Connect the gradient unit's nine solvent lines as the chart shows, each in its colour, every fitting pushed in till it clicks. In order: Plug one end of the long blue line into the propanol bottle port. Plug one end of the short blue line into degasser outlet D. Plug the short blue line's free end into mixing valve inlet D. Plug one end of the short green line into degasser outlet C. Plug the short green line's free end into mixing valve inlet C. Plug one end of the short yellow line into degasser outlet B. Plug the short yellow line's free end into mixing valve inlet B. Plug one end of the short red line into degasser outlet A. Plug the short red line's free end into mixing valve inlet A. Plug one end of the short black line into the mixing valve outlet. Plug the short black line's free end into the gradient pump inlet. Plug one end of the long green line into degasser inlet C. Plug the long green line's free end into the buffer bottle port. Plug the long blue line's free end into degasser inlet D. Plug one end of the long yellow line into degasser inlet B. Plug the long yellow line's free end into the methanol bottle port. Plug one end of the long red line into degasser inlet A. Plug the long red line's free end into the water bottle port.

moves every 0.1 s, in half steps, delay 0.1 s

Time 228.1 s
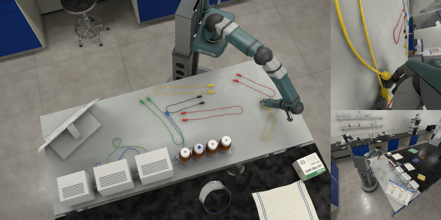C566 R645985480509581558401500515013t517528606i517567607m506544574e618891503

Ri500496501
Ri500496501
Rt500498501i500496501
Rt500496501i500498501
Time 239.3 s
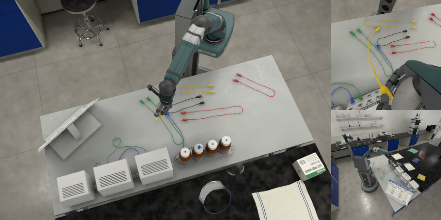C566 R478904420451569447552572546002t517535605i519558608m506545562e532839510

R476596441487498507500
R472602468482500510500
R473610491480500512500
R475614506479502513500
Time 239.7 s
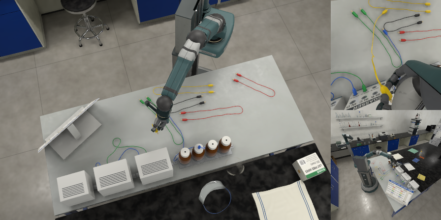C566 R472926408448562441549578540002t517535605i519558608m506545562e527851502

R479616510479502513500t503519490i504480485
R480618512480502512500
R485618510480502512500
R489618503480500512500
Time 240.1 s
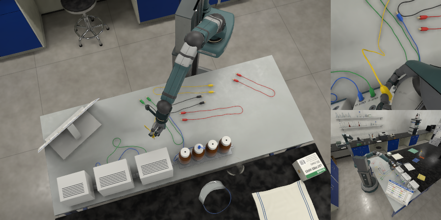C566 R466949410443549434542586527002t517535606i519558607m506545562e524855500

R493614493480498512500
R499600477483496512500
R508580463485494510500
R514546453490496504500
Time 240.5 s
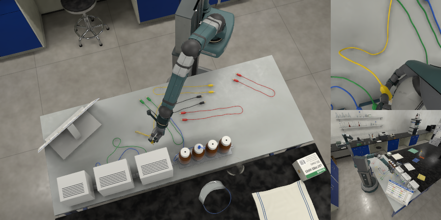C566 R465970407441536428535592517002t517535606i519558607m506545562e521868495

R516520452
R511504469499498499500
R505502489t502515493i504483488
Rt501511496i502487491m500501499
